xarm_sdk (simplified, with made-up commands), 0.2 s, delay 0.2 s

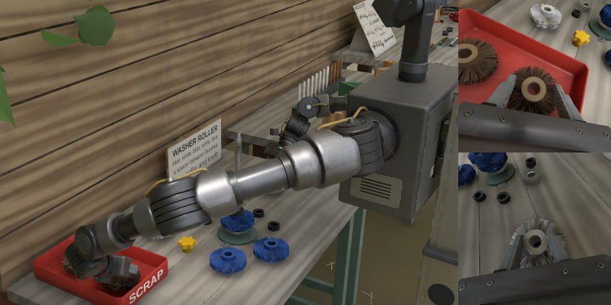R 545 -220 48, 7 76 -64, 100 -9 0, 41. L 591 446 51, 27 -72 -64, -94 -34 0, 66. Camera -326 1299 914, 51 -76 -41, -83 -56 0
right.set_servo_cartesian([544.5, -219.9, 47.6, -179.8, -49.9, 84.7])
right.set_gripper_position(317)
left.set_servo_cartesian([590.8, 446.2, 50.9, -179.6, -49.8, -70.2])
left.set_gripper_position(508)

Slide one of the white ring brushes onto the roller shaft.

right.set_servo_cartesian([544.0, -214.4, 117.0, -179.8, -49.8, 84.6])
right.set_gripper_position(240)
left.set_servo_cartesian([571.6, 449.3, 103.9, -179.7, -49.8, -72.1])
